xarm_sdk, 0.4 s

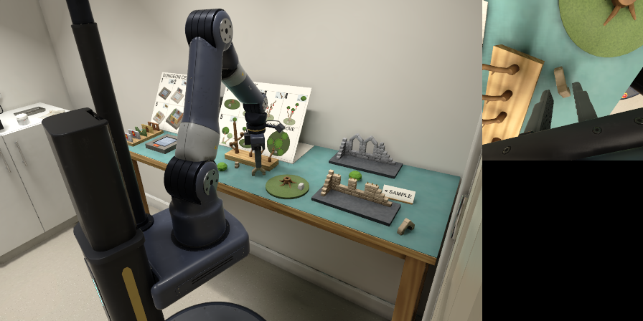R 408 153 55, 0 0 -100, -60 -80 0, 30. Base. Camera -256 -647 598, 53 72 -46, 78 -62 -7
arm.set_servo_cartesian([408.1, 152.7, 55.4, 179.9, 0.2, -36.8])
arm.set_gripper_position(233)
base.move(0.0, 0.0, 0.0)

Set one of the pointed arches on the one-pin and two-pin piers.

arm.set_servo_cartesian([408.5, 152.6, 44.2, 180.0, 0.1, -36.8])
